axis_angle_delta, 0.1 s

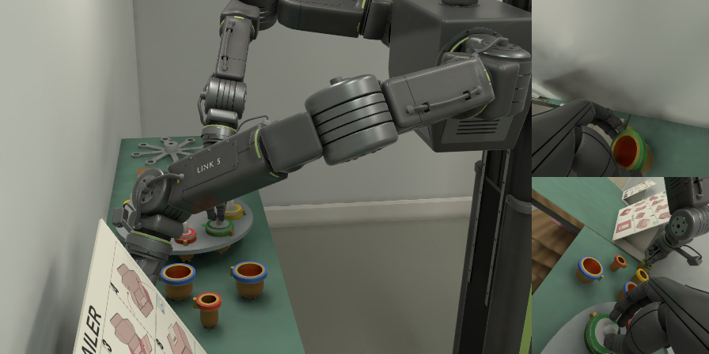R 476 62 878, 0 0 -100, 34 94 0, 15, tips 13 25 104, 20 52 105, 6 53 105, -8 35 48, -18 35 43. L 629 342 830, 0 0 -100, -57 -82 0, 45, tips 12 -10 105, 20 -67 106, 5 -67 105, -8 -34 55, -18 -33 50. Base. Camera 539 1175 1419, -12 -91 -39, -99 13 1

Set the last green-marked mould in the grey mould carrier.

right position: 0.5 -1.1 2.8; rotation: -0.04 0.04 -1.00 1.5; gripper: 2.3; thumb: 0.0 -0.5 0.0; index: 0.0 0.6 0.0; middle: 0.0 0.5 0.0; ring: 0.0 -0.3 0.4; little: 0.0 -0.2 0.4
left position: 0.0 0.0 0.0; rotation: 0.04 -1.00 0.07 0.1; gripper: 2.9; thumb: 0.2 -1.6 -0.2; index: 0.0 0.7 -0.1; middle: 0.0 0.7 -0.2; ring: 0.0 0.0 -0.3; little: 0.1 0.0 -0.2
base: 0.0 0.0 0.0
